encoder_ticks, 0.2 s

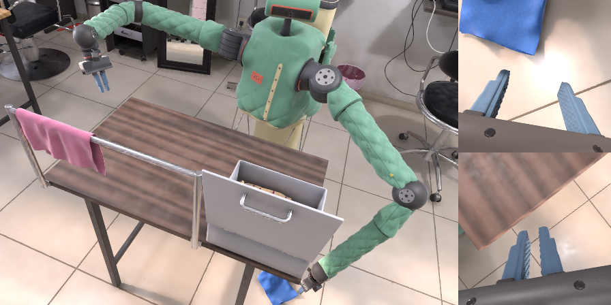R joints 105 80 -94 110 114 -81 -50, 664 -460 850, 9 42 -90, 99 -16 2, 13. L joints 55 66 -119 87 80 -28 -84, 464 584 122, -4 -10 -99, -93 36 0, 60. Torso joints 380. Camera 1330 587 1653, -62 -38 -69, -60 80 10
3241,2957,977,3304,3351,1122,1480,13,2671,2800,696,3039,2956,1726,1094,60,380

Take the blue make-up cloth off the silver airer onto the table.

3241,2957,977,3305,3351,1122,1480,13,2666,2803,696,3044,2935,1741,1111,55,380
